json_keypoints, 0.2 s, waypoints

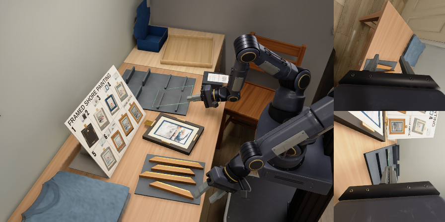R 530 -119 81, 94 10 -32, 32 3 95, 1. L 318 501 177, 52 27 -81, 71 38 59, 59. Base. Camera 256 1134 1080, 23 -73 -65, -95 -31 1
{"right": {"points": [416.6, -130.6, 119.5, 526.3, -119.3, 71.1, 533.0, -118.6, 91.0]}, "left": {"points": [254.9, 467.8, 273.8, 345.8, 515.5, 200.2, 289.7, 485.7, 153.7]}, "base": [0.0, 0.0, 0.000]}

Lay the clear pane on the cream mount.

{"right": {"points": [409.9, -110.5, 149.3, 521.6, -100.4, 105.4, 527.3, -99.7, 124.7]}, "left": {"points": [254.6, 467.8, 273.7, 345.5, 515.5, 200.2, 289.5, 485.8, 153.7]}}
